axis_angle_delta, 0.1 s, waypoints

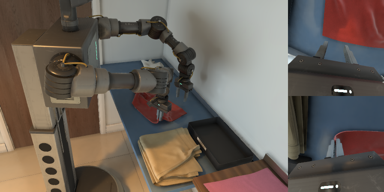R 468 113 52, 0 0 -100, -76 65 0, 4. L 612 274 91, 0 0 -100, -64 77 0, 51. Base. Camera 317 -964 924, 4 83 -56, 100 -1 5

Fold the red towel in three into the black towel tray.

right position: 0.0 0.0 0.0; rotation: 0.12 -0.04 -0.99 0.4; gripper: 0.0
left position: 1.2 -2.4 -2.0; gripper: 5.2
base: 0.0 0.0 0.0
